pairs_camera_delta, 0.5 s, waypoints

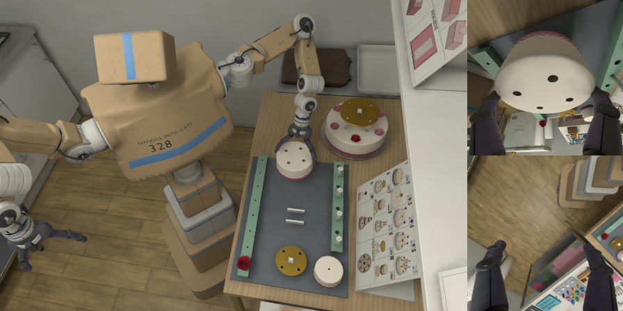R -461 252 915, 11 58 81, 87 -45 21, 126, tips 0 -74 146, 0 74 147. L 248 3 1430, -8 85 52, 90 28 -32, 126, tips 0 79 143, 0 -79 143. Base. Camera 1322, -11 -58 -81

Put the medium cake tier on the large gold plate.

R: position x=+1 y=+0 z=+0 rotation rx=+0.0 ry=+0.1 rz=+0.0 | L: position x=+83 y=-89 z=-21 rotation rx=-2.3 ry=-12.5 rz=-17.2 thumb thumb_x=+0 thumb_y=-30 thumb_z=+8 index index_x=+0 index_y=+49 index_z=+8 | base forward=+0 left=+0 turn_left=-0.1
